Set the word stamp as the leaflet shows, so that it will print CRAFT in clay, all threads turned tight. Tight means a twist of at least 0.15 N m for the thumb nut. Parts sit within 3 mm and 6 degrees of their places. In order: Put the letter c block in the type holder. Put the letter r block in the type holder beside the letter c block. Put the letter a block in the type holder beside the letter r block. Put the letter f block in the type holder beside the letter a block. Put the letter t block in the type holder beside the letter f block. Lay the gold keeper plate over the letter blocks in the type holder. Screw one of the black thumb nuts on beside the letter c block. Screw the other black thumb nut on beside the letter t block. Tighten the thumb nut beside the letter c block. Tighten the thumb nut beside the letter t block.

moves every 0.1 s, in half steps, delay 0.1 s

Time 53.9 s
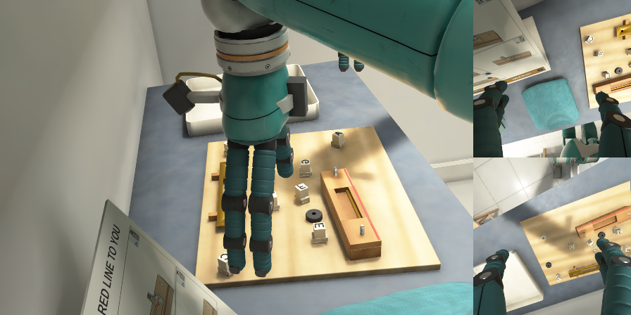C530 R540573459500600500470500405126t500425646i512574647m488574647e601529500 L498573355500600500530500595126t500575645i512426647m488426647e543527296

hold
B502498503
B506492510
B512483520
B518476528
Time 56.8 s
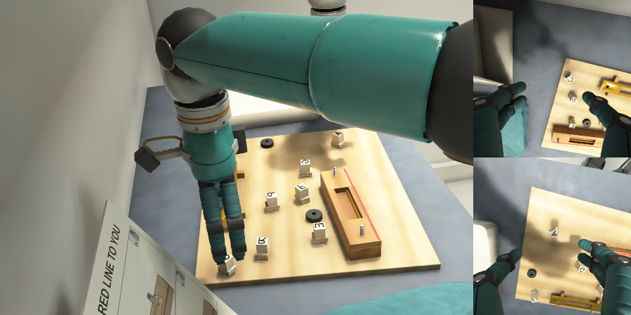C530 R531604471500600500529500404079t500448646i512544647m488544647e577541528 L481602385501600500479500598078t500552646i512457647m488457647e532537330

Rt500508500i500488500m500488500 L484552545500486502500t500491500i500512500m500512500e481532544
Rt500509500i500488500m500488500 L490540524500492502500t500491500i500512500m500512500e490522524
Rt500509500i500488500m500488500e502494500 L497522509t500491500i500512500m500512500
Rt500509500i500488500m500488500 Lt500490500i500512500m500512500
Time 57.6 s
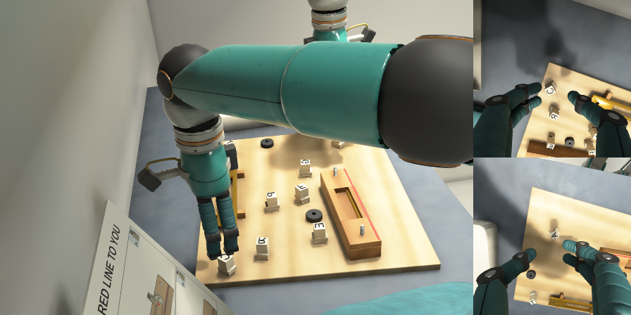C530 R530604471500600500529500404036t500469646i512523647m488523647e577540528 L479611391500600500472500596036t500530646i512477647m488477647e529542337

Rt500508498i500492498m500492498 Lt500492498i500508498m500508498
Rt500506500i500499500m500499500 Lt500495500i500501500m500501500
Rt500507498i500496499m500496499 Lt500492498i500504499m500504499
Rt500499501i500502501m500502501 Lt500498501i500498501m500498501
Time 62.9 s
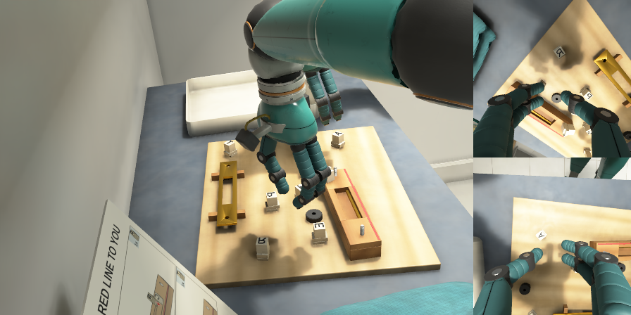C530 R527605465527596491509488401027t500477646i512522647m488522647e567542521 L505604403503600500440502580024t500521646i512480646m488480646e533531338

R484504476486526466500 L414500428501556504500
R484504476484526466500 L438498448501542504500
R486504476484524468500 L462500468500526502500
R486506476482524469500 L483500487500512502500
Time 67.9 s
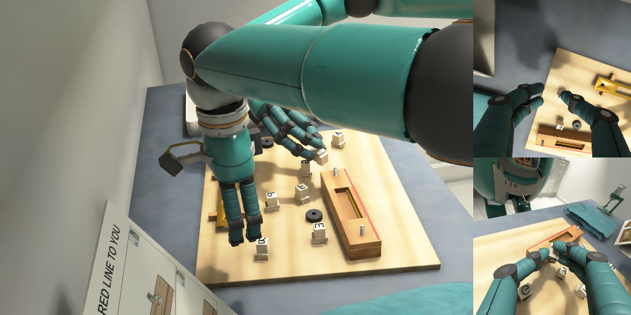C530 R517606438558550435445465424007t500488645i512509645m488514647e551564507 L488604389500600500475500597024t500521646i512480646m488480646e532537329

R484498503525474526500
R486498502525472526500
R487498504523472528500e488456468
R486496502522474531500
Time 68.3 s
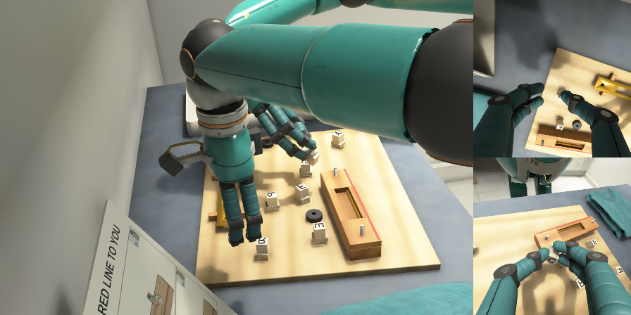C530 R514606439557571458468472409007t500488645i512509645m488514647e547557499 L487604389500600500475500597024t500521646i512480646m488480646e532537329

R486498502520474531500
R488498502518474531500
R489498504516474534500
R489498504514474534500
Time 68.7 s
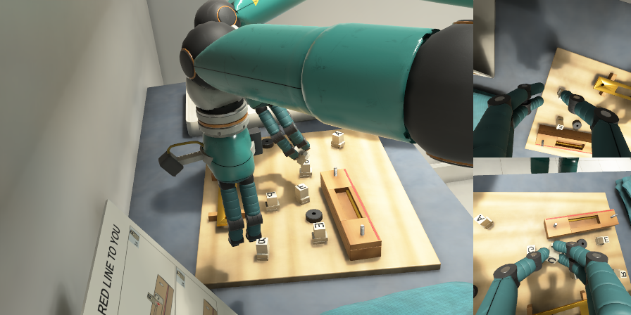C530 R511606440544588479492481402007t500488645i512509645m488514647e546548494 L488604389500600500475500597024t500521646i512480646m488480646e532537329

R489498504512474534500
R489498504510474535500
R489498504510472535500
R489500506508474535500
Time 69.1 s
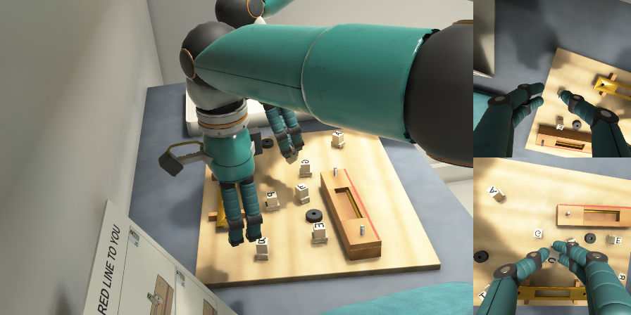C530 R508606442522597494516491402007t500488645i512509645m488514647e548542496 L488604389500600501475500597024t500521646i512480646m488480646e532537329

R489498506504474536500
R491500506502474536500
R490500504502474536500
R491500506500474536500
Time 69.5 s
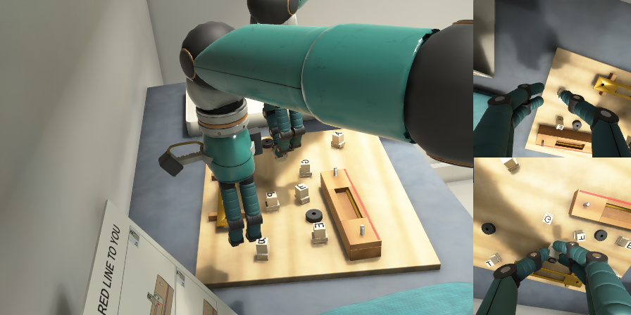C530 R505606443495600500536502407007t500488645i512509645m488514647e552538501 L488604389500600501475500597024t500521646i512480646m488480646e532537329

R489504508498474537500
R489512508496474535500
R491530508495476531500
R493546505495480527500
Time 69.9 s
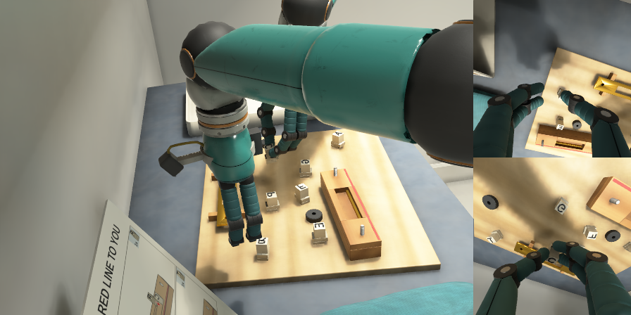C530 R502608444469595495551513415007t500488645i512509645m488514647e557538508 L488604389500600501475500597024t500521646i512480646m488480646e532537329

R496550503497488517500e505522515
R498540500497494509500e499516504
R498522500m500492497
hold
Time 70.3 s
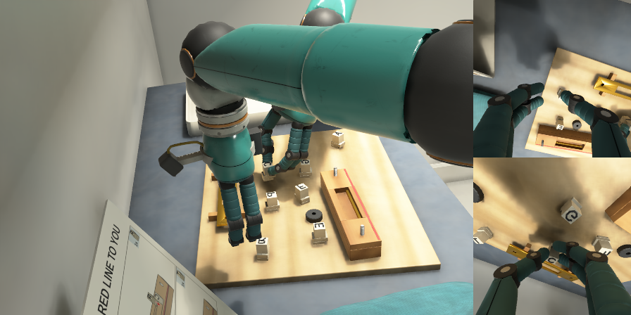C530 R500617445459591490557517419007t500488645i512509645m488514647e559542513 L487604389500600501475500597024t500521646i512480646m488480646e532537329

hold
hold
R500506500
R500514500
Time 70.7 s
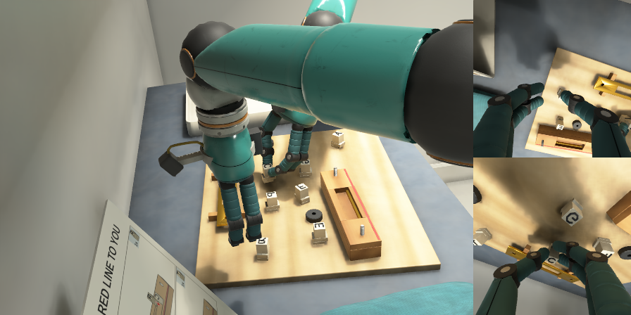C530 R500617445459591490556517419007t500488646i512509645m488514647e559543513 L488604389500600500475500597024t500521646i512480646m488480646e532537329

R500516500
R500512500
hold
hold
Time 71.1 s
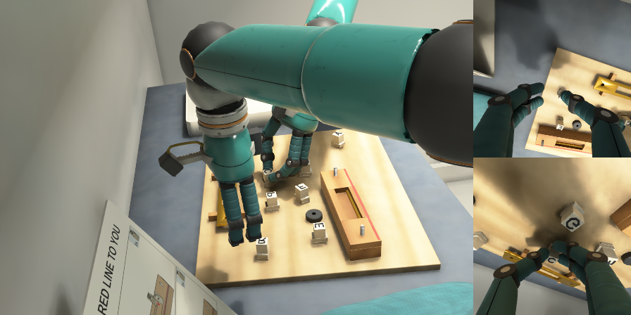C530 R500620445459591490556517419007t500488646i512509645m488514647e558545513 L488604389500600500475500597024t500521646i512480646m488480646e532537329

hold
Rt500502499m500496499
Rt500501500m500499500
Rt500498500i500502500m500502500
Rt500497500i500503500m500503500
Rt500496499i500505500m500504499
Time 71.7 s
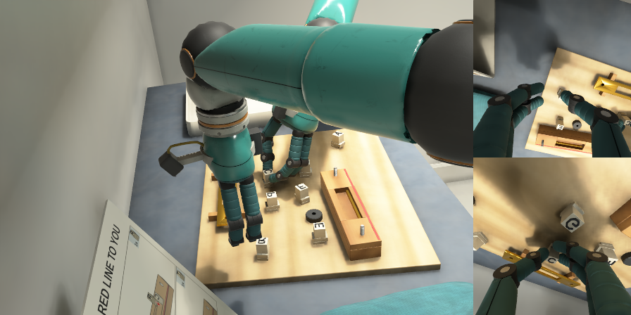C530 R500620445459591490556517419010t500486646i512510645m488516647e558545513 L488604389500600500475500597024t500521646i512480646m488480646e532537329

Rt500493500i500508501m500506500
Ri500507501m500504500
Ri500506501m500502500
hold
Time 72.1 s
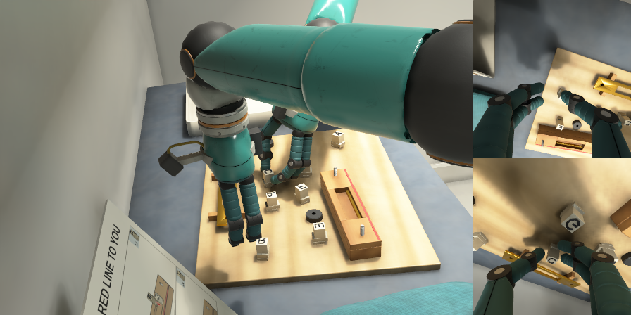C530 R500620445459591490556517419023t500479646i512517646m488521647e558545513 L488604389500600500475500597024t500521646i512480646m488480646e532537329

hold
R500492500
R500480500
R498462500502494498500
R496448499505486491500
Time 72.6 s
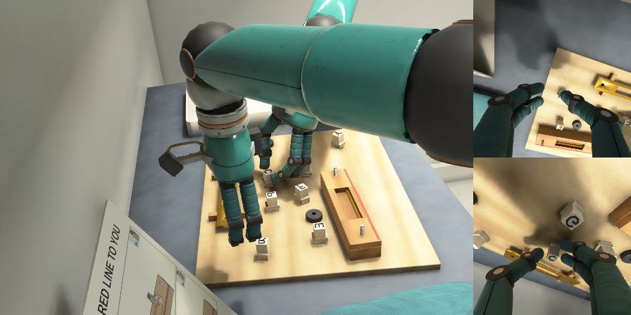C530 R500618445459591490556517419024t500479646i512519646m488520647e559544513 L488604389500600500475500597024t500521646i512480646m488480646e532537329

R493446497507472483500
R491456495510458476500
R489470494513448471500
R486486492517444471500
